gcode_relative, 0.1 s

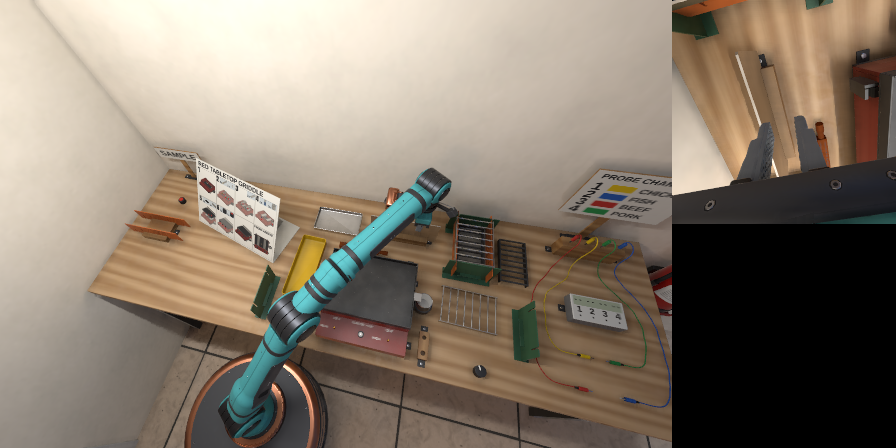R 836 -444 1019, 0 1 -100, -99 -11 0, 24. Base. Camera 240 -417 1957, 46 24 -86, 35 -94 -7

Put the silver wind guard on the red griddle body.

G91 G1 X6.1 Y-5.0 Z0.5
